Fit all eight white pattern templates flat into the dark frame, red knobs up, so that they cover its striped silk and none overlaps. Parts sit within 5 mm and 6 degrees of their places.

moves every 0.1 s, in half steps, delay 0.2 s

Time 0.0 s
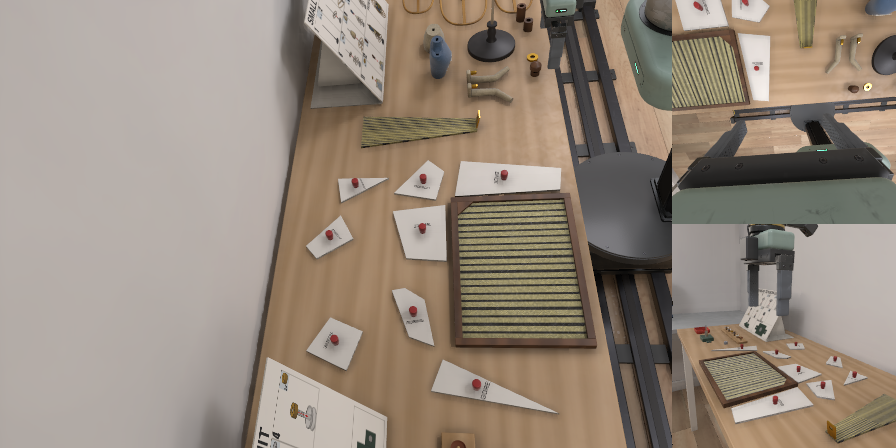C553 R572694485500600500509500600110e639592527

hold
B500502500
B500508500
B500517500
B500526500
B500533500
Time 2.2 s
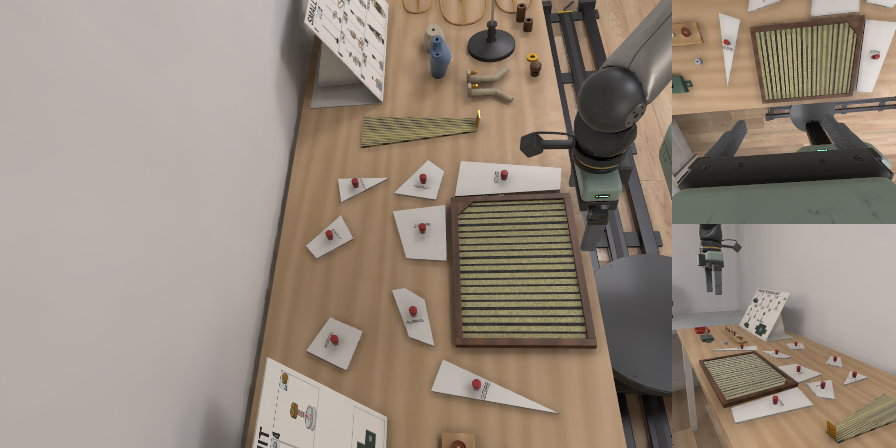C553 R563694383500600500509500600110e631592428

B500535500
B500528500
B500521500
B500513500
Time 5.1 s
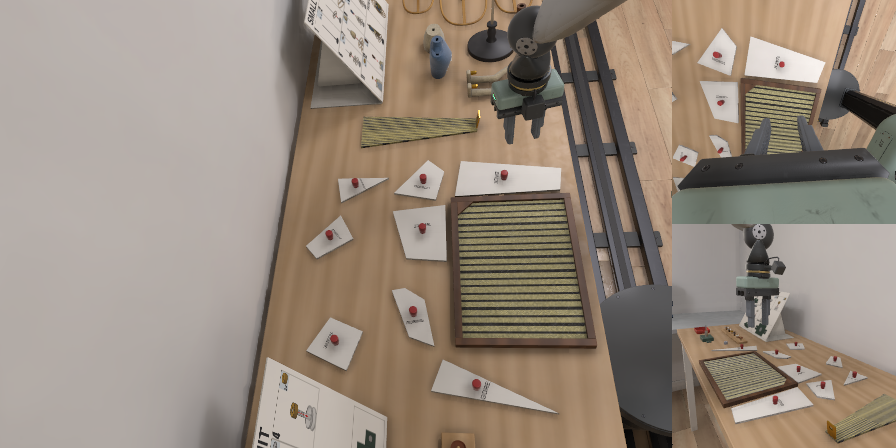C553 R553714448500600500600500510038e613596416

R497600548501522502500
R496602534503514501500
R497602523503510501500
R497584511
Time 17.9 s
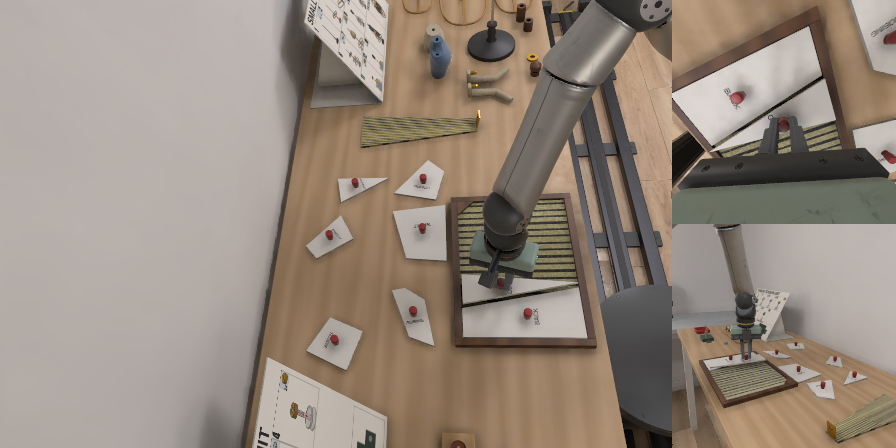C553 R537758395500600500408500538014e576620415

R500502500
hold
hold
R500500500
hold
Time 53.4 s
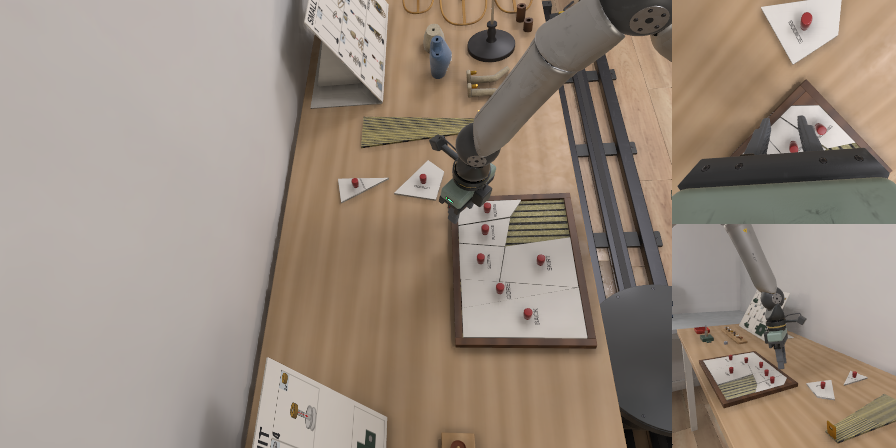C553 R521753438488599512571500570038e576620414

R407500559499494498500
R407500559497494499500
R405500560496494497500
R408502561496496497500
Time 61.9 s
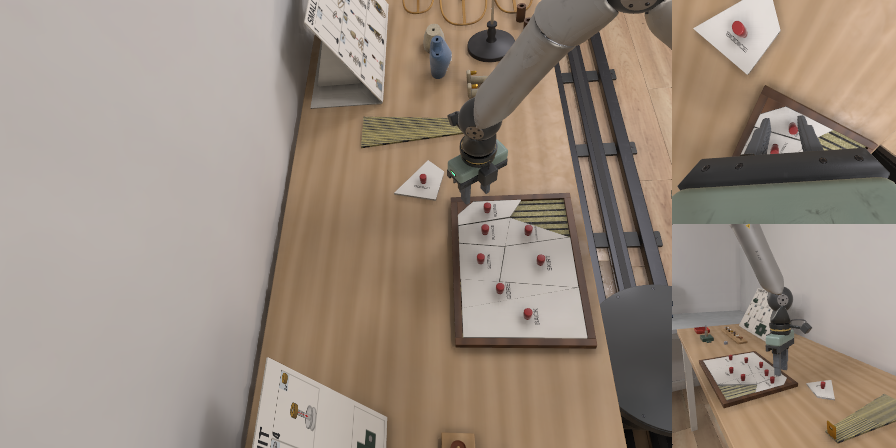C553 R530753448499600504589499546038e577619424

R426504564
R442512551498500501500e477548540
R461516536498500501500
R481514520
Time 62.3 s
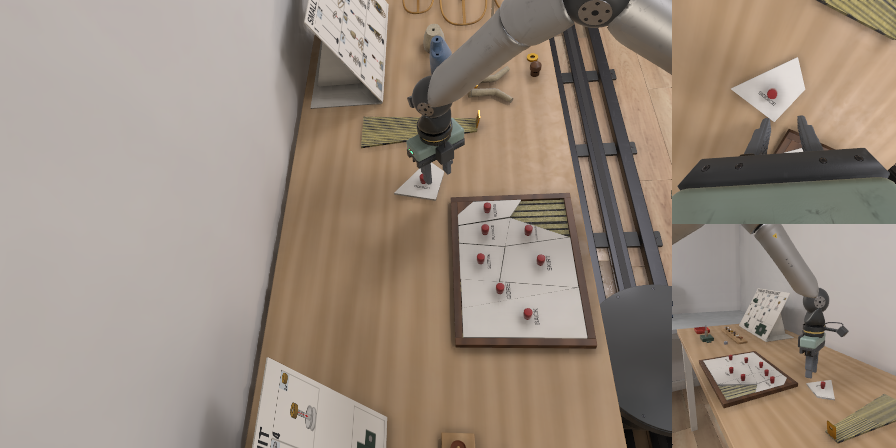C553 R512753464500600501589499546038e570631434

R493512504
hold
hold
hold
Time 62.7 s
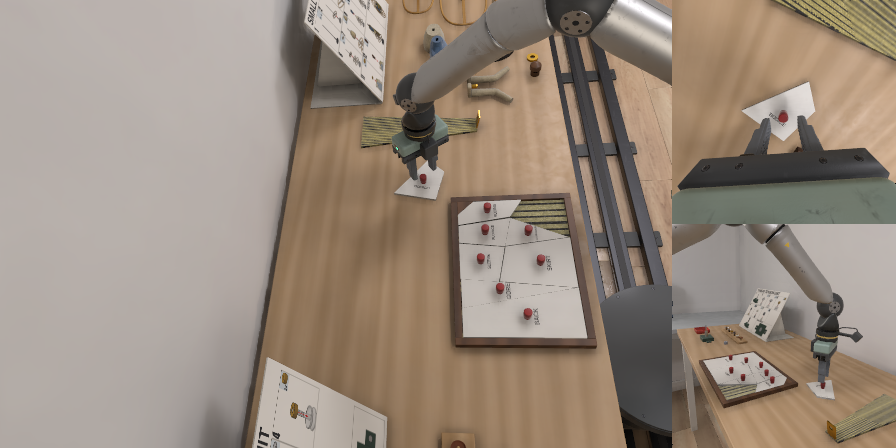C553 R507757469500600500589500546038e567637438

R500510500
R500520500
R500524500
R500524500
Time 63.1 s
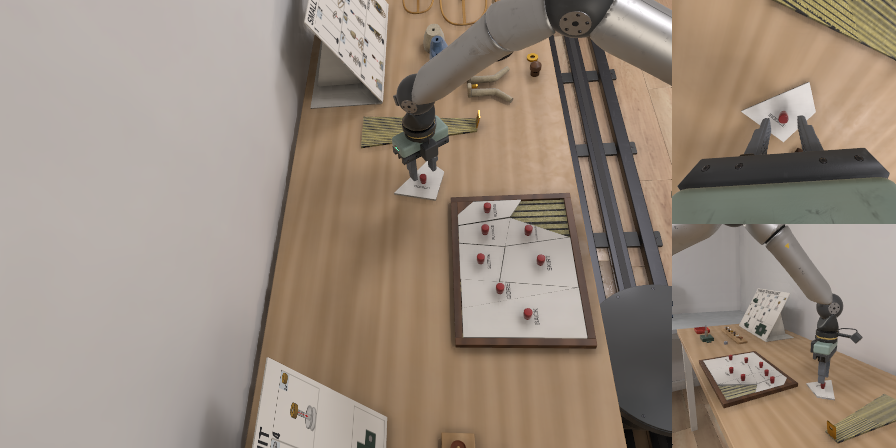C553 R507758469500600500589500546038e566638439

R500518500
R498510501
hold
hold
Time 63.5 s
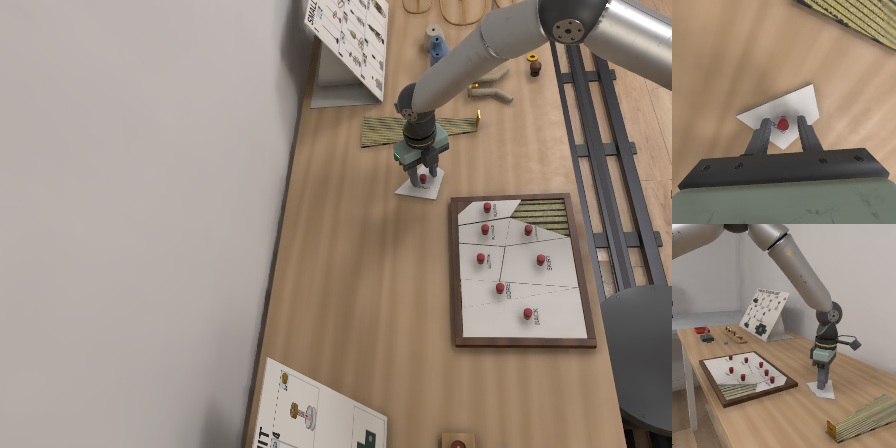C553 R507762469500600500589500546038e565641439

hold
R500500500500500500462
hold
hold
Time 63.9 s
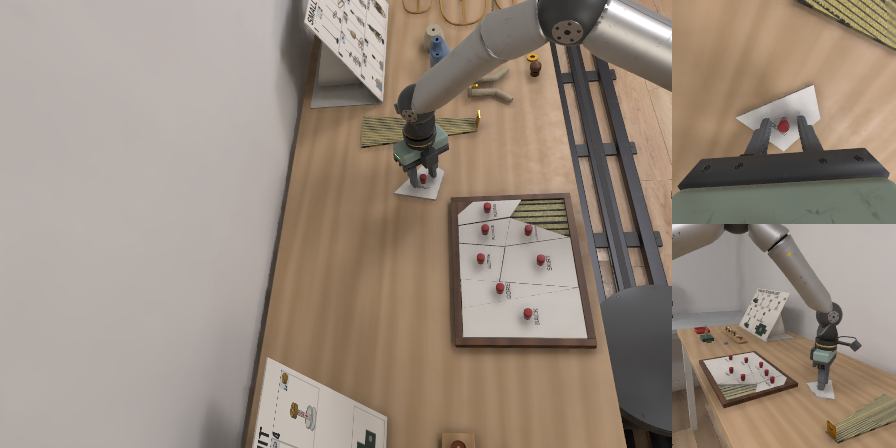C553 R507763469500600500589500546038e565641439

hold
R502496499
R503474498500498500500
R509452495500492500500
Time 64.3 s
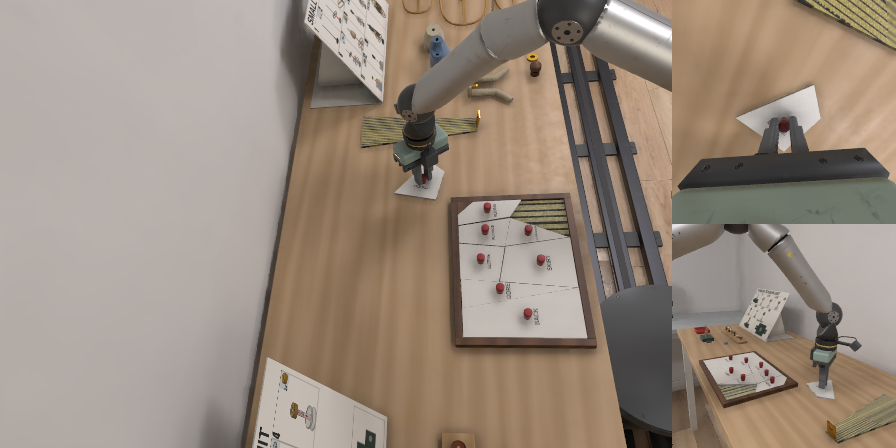C553 R507763469500600500589500546014e565641439

R531448482500472500500
R556456469499452498500
R569470464499440498500
R574486461499434498500
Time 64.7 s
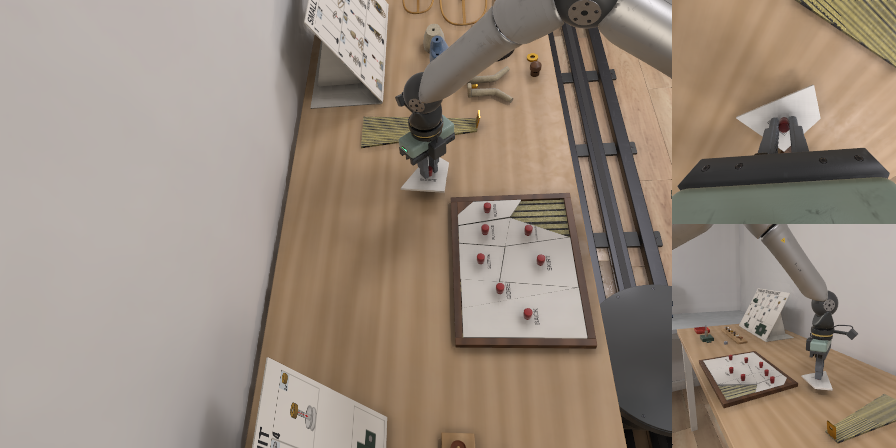C553 R514752465500600500577500564014e572629438

R577494457500434500500
R579496456500434500500
R577500457499432498500
R575500458499432498500
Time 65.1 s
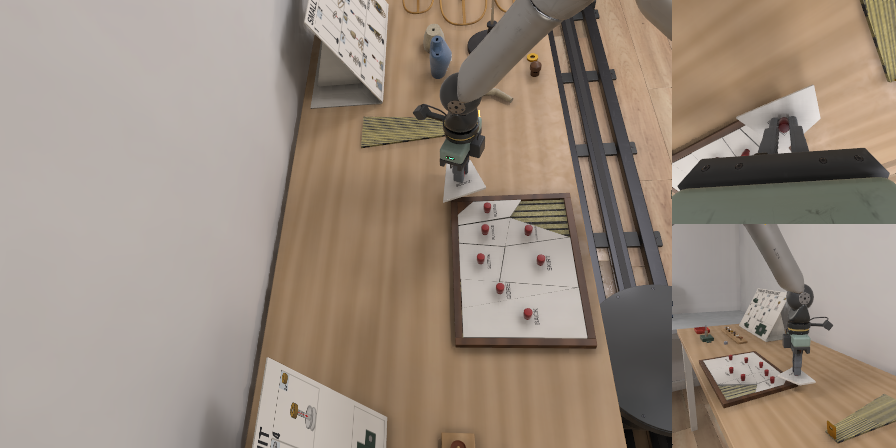C553 R531750456499600501536500593014e582619438

R578500459499434498500
R578500459500434500500
R575500458500432500500
R575502458499434498500
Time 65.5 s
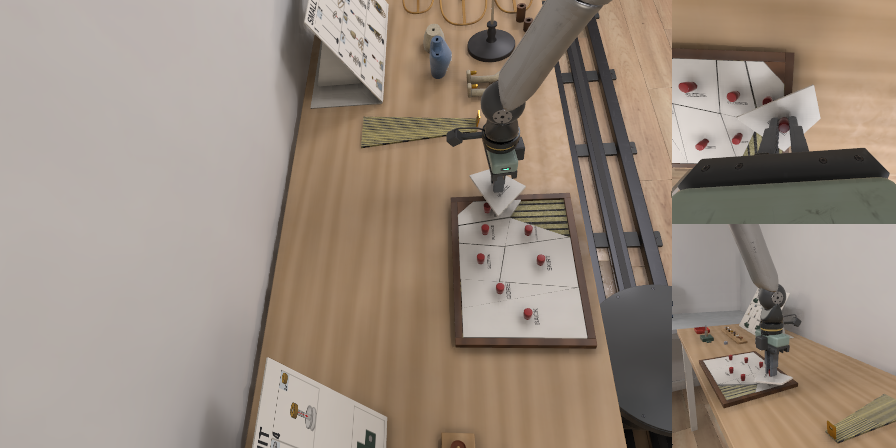C553 R546750448500600500490500600014e588613439

R572508460499438498500
R562516468500446500500
R541526479500464500500
R519532489500484500500
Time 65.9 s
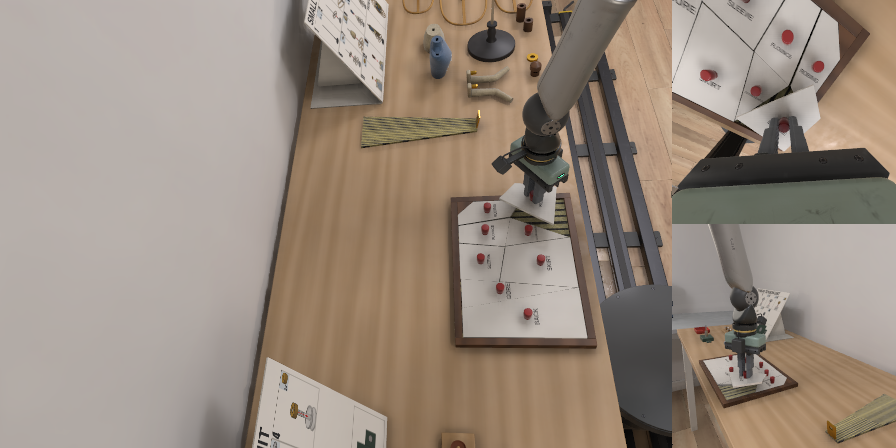C553 R562752439500600500444500583014e595609438

R505526497
R502514499
R500508500
R500506500
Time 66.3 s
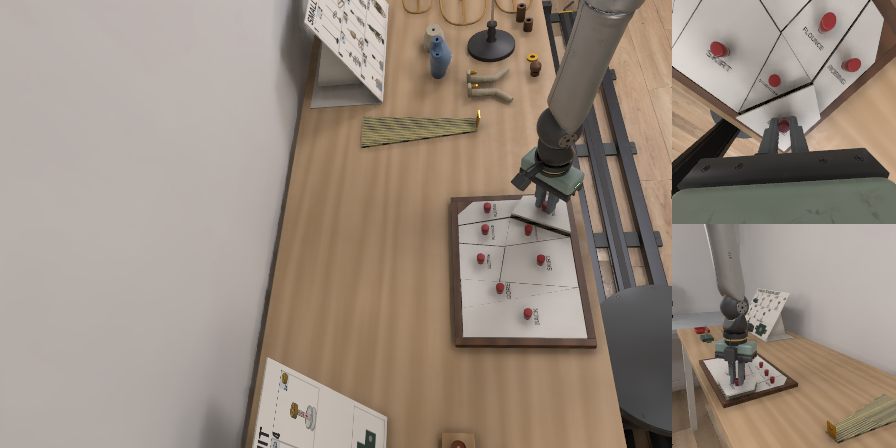C553 R567757437500600500434500575014e590611436

R500504500
hold
hold
hold
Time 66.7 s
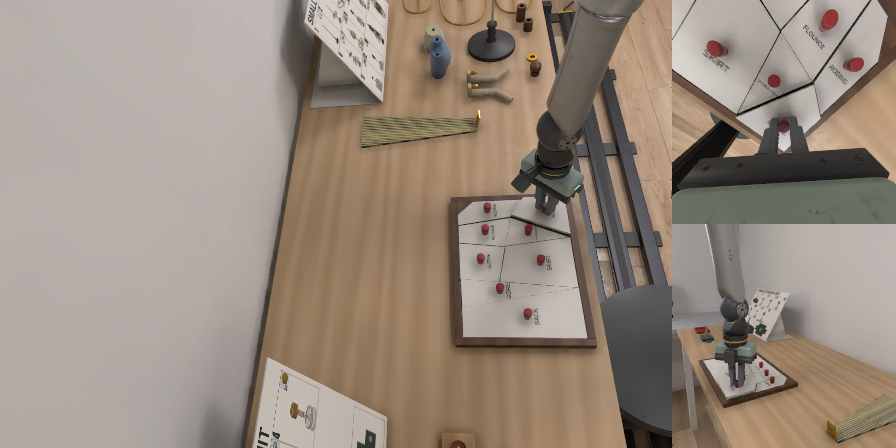C553 R567758437500600500434500575014e589612436

R497500499
R497502499
hold
hold
hold
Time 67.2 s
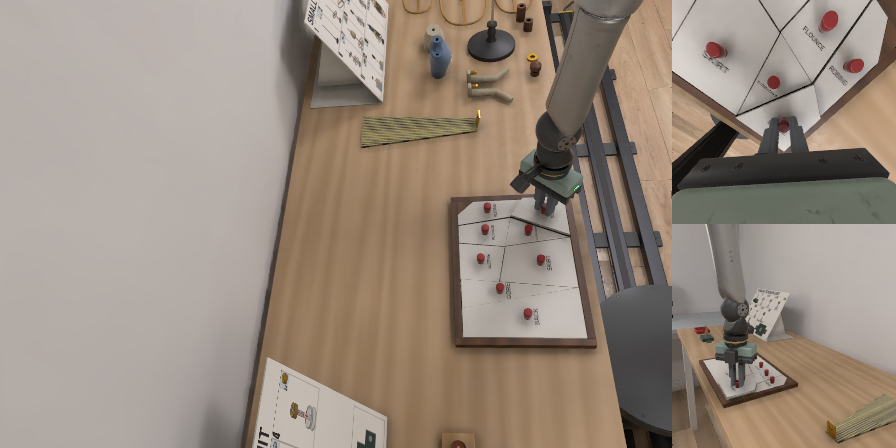C553 R566759437500600500434500575014e589612436

R500506500
R500510500
R498508501
R500506500
hold
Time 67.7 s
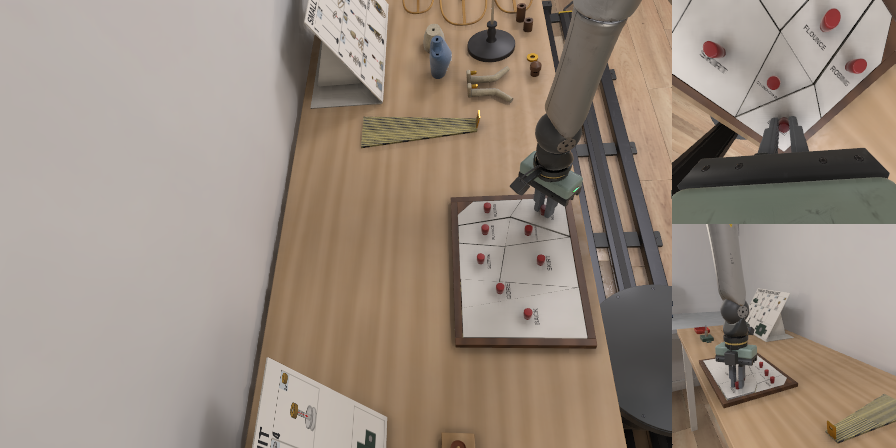C553 R566760437500600500434500575014e587613436

hold
hold
R500500500500500500524
hold
hold
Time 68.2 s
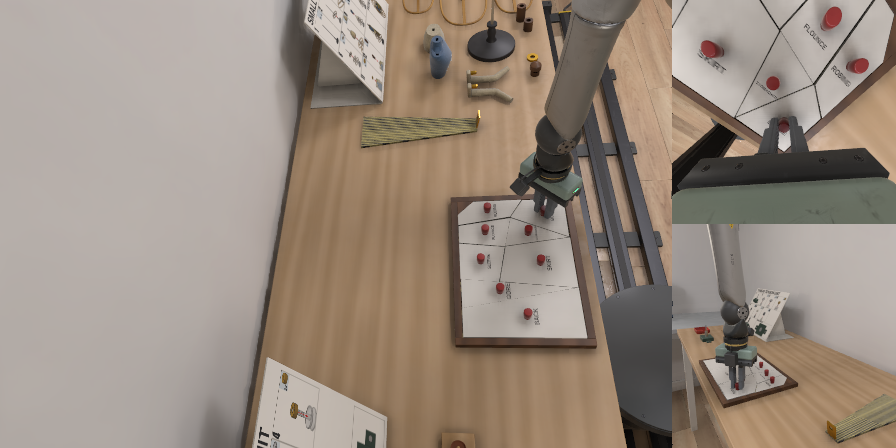C553 R566761437500600500434500576014e587614436

hold
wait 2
R500486500
R500470500
R501448502
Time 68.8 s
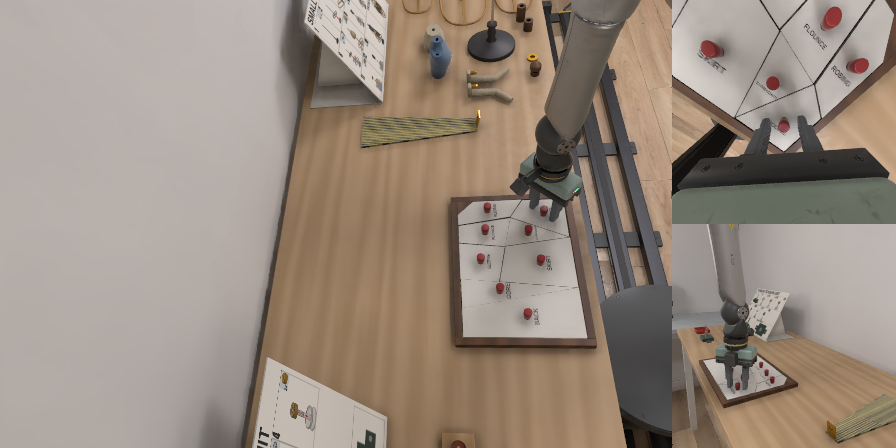C553 R566761437500600500434500576038e587614436

R500428500500500500540
R500414500500500500540
R500412500499500498540
R500422500499500498531
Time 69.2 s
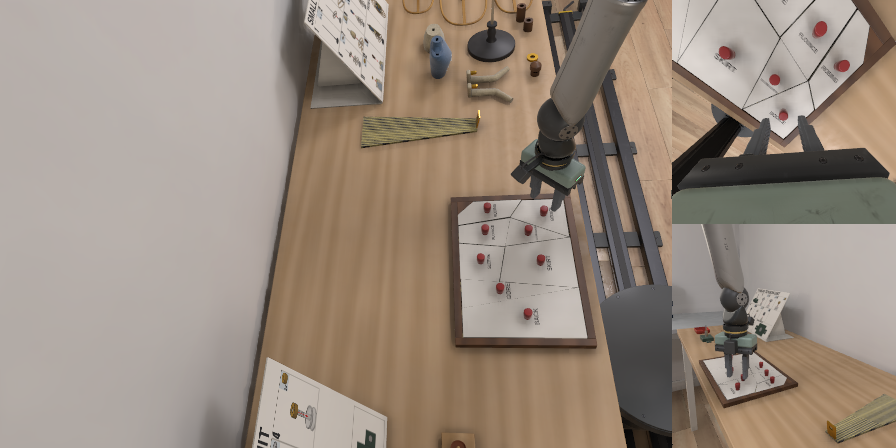C553 R566749437499600500435499576053e598606436

R500436500
R500456500
R500474500
R498488501
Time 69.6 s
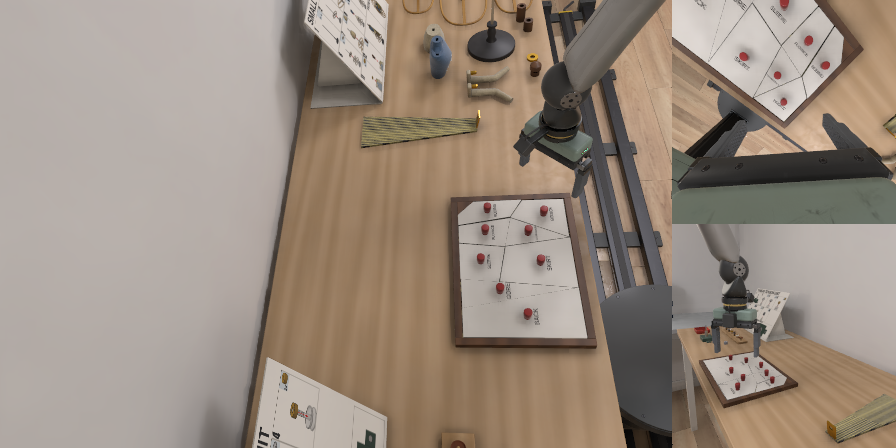C553 R566731437500600500435500576110e617596431

hold
R500500500
hold
hold
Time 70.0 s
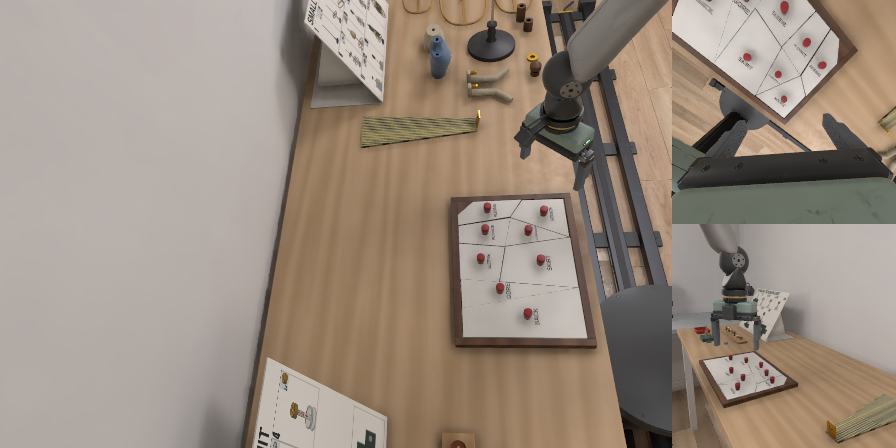C553 R566728437500600500435500576110e618596430

hold
hold
hold
hold
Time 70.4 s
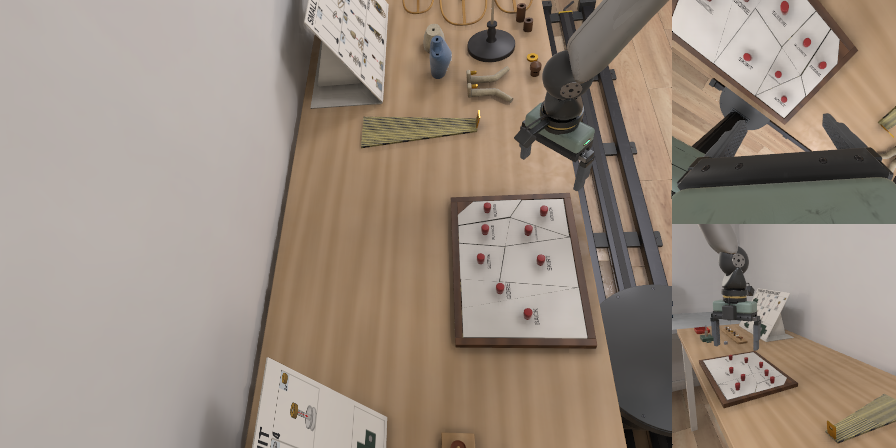C553 R566728437500600500435500576110e618596430

hold
hold
hold
hold
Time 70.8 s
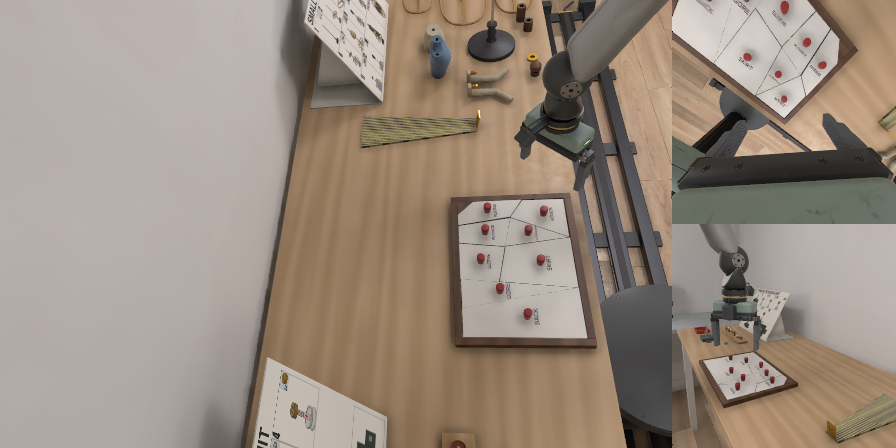C553 R566728437500600500435500576110e618596430

done
